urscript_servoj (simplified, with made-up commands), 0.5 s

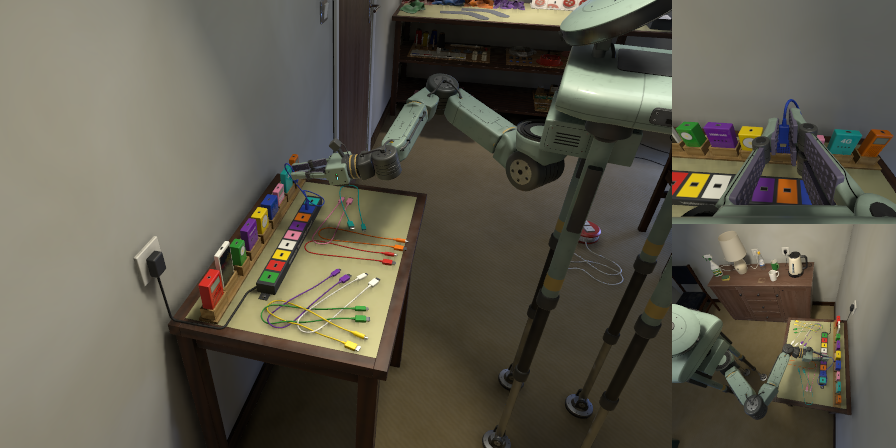R joints 32 105 -93 124 23 -76 -85, 803 246 188, 95 20 -25, 22 -98 5, 12. Torso joints 604. Base. Camera 200 1275 872, 35 -73 -58, -90 -43 0
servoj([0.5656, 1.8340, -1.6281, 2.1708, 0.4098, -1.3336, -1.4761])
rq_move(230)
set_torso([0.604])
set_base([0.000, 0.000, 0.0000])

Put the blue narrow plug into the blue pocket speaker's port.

servoj([0.4509, 1.6876, -1.8423, 1.9524, -0.0404, -1.2939, -1.3093])
rq_move(255)
